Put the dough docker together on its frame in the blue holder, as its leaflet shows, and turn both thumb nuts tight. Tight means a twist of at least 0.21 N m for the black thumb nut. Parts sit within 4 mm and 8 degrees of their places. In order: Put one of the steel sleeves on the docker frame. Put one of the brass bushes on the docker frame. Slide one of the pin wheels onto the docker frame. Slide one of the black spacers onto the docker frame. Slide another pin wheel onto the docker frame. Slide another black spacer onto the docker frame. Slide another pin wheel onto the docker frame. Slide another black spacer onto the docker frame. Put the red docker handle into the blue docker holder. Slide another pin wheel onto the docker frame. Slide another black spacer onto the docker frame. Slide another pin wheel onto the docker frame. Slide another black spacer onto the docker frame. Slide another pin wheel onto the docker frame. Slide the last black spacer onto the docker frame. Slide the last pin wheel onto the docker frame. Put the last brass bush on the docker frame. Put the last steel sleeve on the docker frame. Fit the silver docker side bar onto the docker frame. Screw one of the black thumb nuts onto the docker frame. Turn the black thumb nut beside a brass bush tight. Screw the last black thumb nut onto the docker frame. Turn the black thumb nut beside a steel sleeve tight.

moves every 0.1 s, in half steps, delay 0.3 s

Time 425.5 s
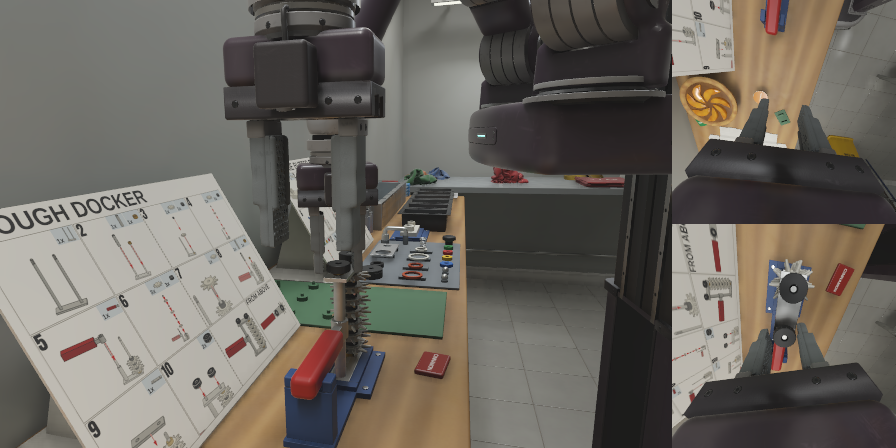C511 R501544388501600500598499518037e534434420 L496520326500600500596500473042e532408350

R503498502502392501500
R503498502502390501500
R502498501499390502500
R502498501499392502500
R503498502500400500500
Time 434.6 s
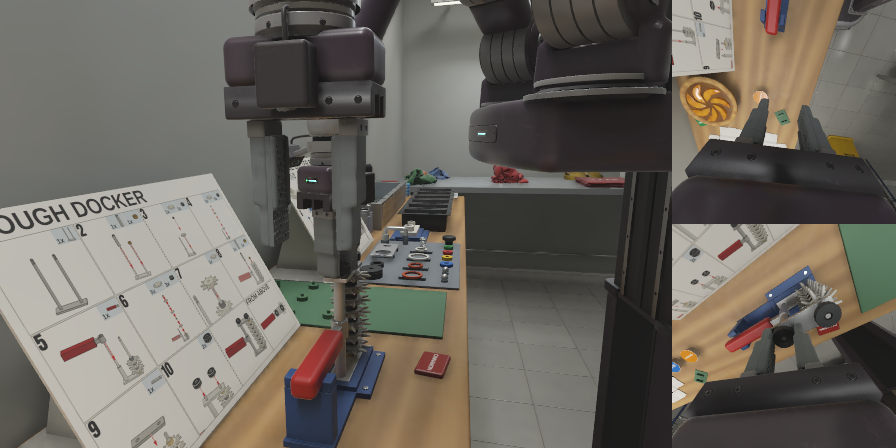C511 R501544388500600500567499575029e533433419 L496520326500600500596500473042e532408350

R500498500497608500500
R500498500497610500500
R500498500500610500500
R500498500500608500500
R500498500498608499500
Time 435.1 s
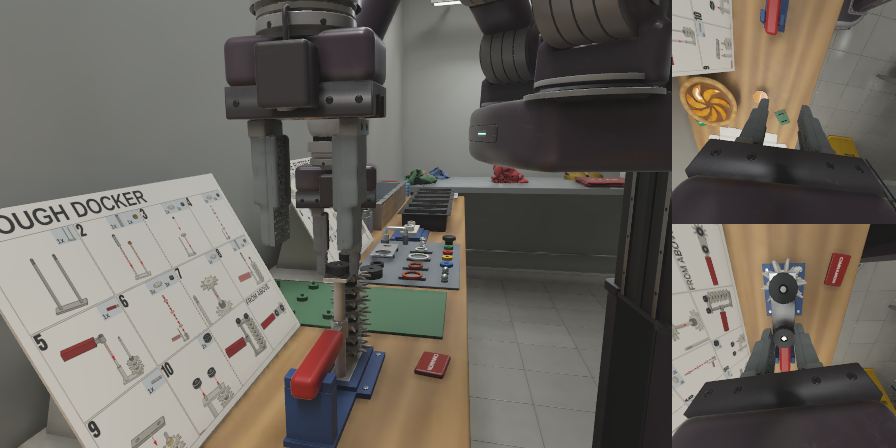C511 R501544388500600500598500480029e533433419 L496520326500600500596500473042e532408350

R500496500497610500500
R499496502499610502500
R499496502500608500500
R499496502498608499500
R499496502499610502500
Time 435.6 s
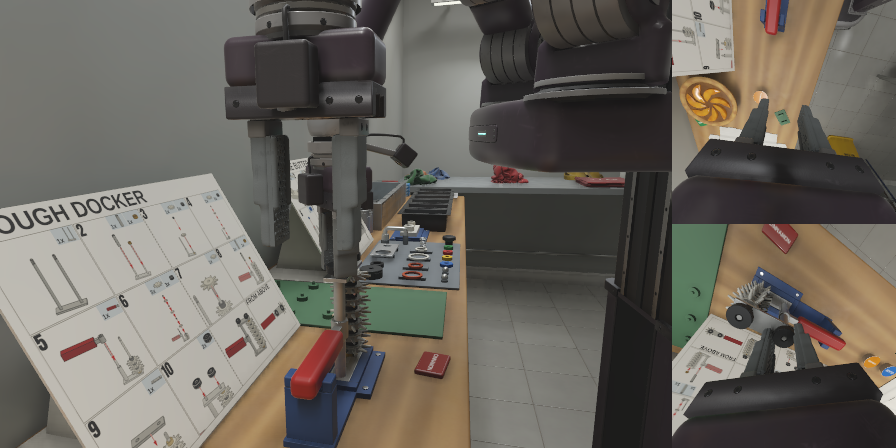C511 R501544388500600500531500405029e533434419 L496520326500600500596500473042e532408350

R499496502499610502500
R499496502499608502500
R500496503500608500500
R502496501500604500500
R500498500499578502500
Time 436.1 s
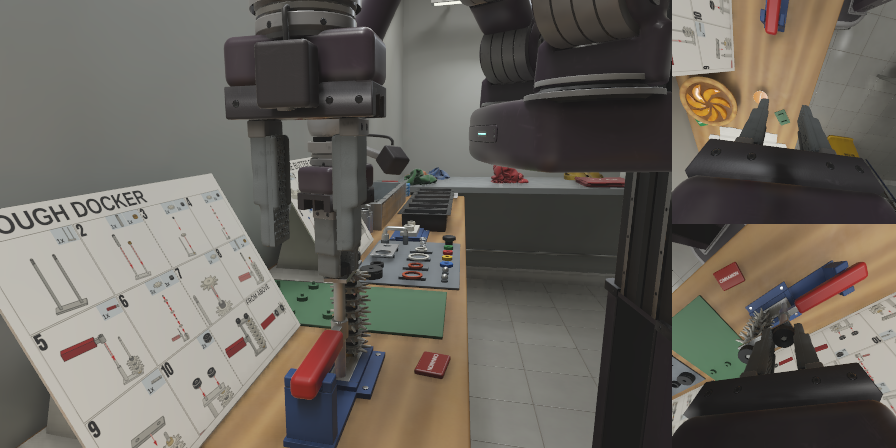C511 R501544388501600500433501426029e533434419 L496520326500600500596500473042e532408350

R501498498499552502500
R502498501500480500500
hold
hold
hold
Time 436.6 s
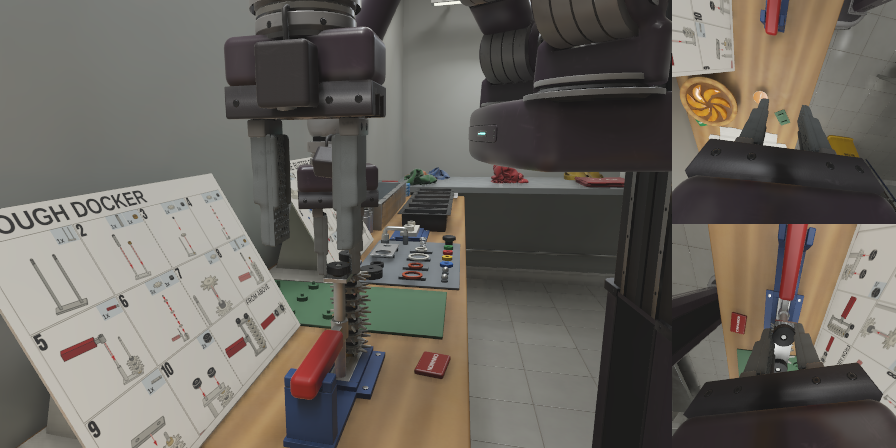C511 R501544388500600500400500497030e533434419 L496520326500600500596500473042e532408350

hold
R503498502500498500490
R503498502500498500490
R503498502500500500490
hold
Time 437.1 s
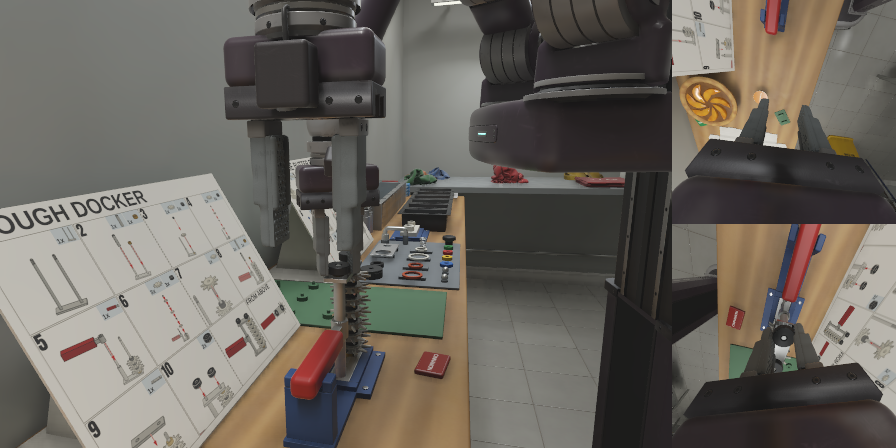C511 R501544388501600501402501480029e533434419 L496520326500600500596500473042e532408350

R503498502500504500500
R503498502500516500500
R503498502500526500500
R503498502500528500500
R502498504500528500500
R502498504500528500500
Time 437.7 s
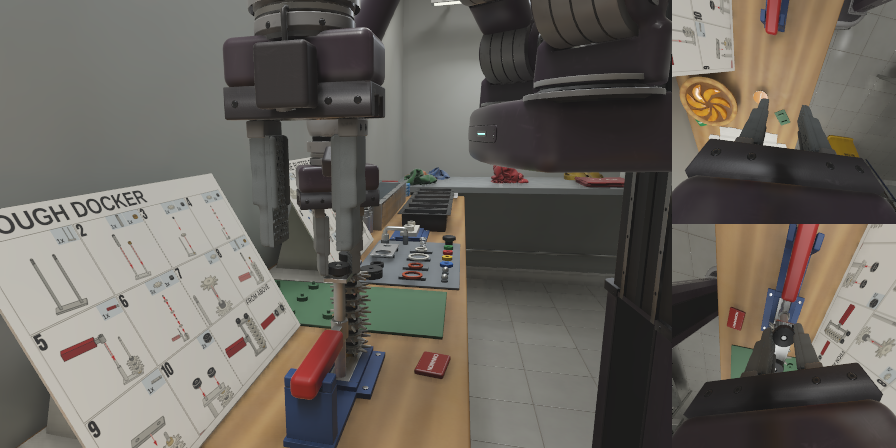C511 R501544388501600500401501485028e533434419 L496520326500600500596500473042e532408350

R503498502500530500500
R503498502500530500500
R502498504500530500500
R502498504500530500500
R502498501500524500500
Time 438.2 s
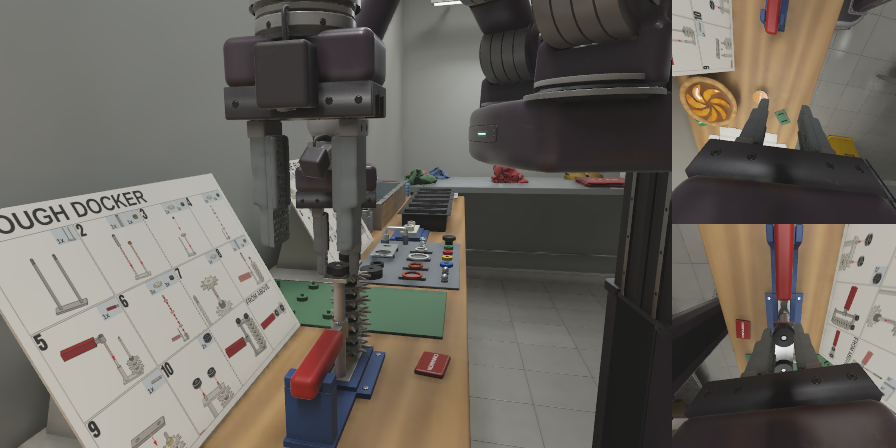C511 R501544388501600500401501510028e533433419 L496520326500600500596500473042e532408350

R502498501500514500500
hold
hold
R502498501500504500512
hold
